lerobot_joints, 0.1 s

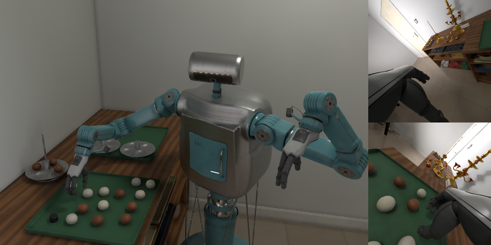R joints 51 47 -30 98 53 -74 10, 591 -302 76, -1 0 -100, 95 30 -1, 45, tips 15 17 124, 21 77 125, 4 77 125. L joints 1 82 65 121 94 -107 25, 358 440 345, 0 0 -100, -100 0 0, 96, tips 15 12 123, 21 -106 124, 4 -106 125. Torso joints 223. Base. Camera 1192 737 841, -71 -59 -38, -65 76 2
{"right_j1.pos": 51.3, "right_j2.pos": 46.7, "right_j3.pos": -29.7, "right_j4.pos": 98.0, "right_j5.pos": 52.7, "right_j6.pos": -74.1, "right_j7.pos": 9.9, "right_grip.pos": 47, "right_thumb_x.pos": 15.2, "right_thumb_y.pos": 16.9, "right_thumb_z.pos": 124.0, "right_index_x.pos": 21.4, "right_index_y.pos": 76.7, "right_index_z.pos": 125.0, "right_middle_x.pos": 3.8, "right_middle_y.pos": 77.2, "right_middle_z.pos": 125.2, "left_j1.pos": 0.5, "left_j2.pos": 81.9, "left_j3.pos": 64.8, "left_j4.pos": 121.5, "left_j5.pos": 94.0, "left_j6.pos": -106.8, "left_j7.pos": 25.2, "left_grip.pos": 100, "left_thumb_x.pos": 15.1, "left_thumb_y.pos": 12.0, "left_thumb_z.pos": 123.1, "left_index_x.pos": 21.2, "left_index_y.pos": -105.6, "left_index_z.pos": 124.2, "left_middle_x.pos": 4.1, "left_middle_y.pos": -106.2, "left_middle_z.pos": 125.3, "t1.pos": 223.2, "forward.pos": 0.0, "left.pos": 0.0, "turn_left.pos": 0.0}

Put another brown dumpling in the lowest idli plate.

{"right_j1.pos": 52.9, "right_j2.pos": 41.6, "right_j3.pos": -32.5, "right_j4.pos": 98.9, "right_j5.pos": 46.2, "right_j6.pos": -75.9, "right_j7.pos": 16.4, "right_grip.pos": 47, "right_thumb_x.pos": 15.4, "right_thumb_y.pos": 17.1, "right_thumb_z.pos": 124.0, "right_index_x.pos": 21.4, "right_index_y.pos": 76.9, "right_index_z.pos": 125.0, "right_middle_x.pos": 3.8, "right_middle_y.pos": 76.6, "right_middle_z.pos": 125.2, "left_j1.pos": 0.6, "left_j2.pos": 81.9, "left_j3.pos": 64.8, "left_j4.pos": 121.5, "left_j5.pos": 94.1, "left_j6.pos": -106.8, "left_j7.pos": 25.3, "left_grip.pos": 100, "left_thumb_x.pos": 15.1, "left_thumb_y.pos": 12.0, "left_thumb_z.pos": 123.1, "left_index_x.pos": 21.2, "left_index_y.pos": -105.6, "left_index_z.pos": 124.2, "left_middle_x.pos": 4.1, "left_middle_y.pos": -106.2, "left_middle_z.pos": 125.3, "t1.pos": 223.2, "forward.pos": 0.1, "left.pos": 0.0, "turn_left.pos": 0.0}
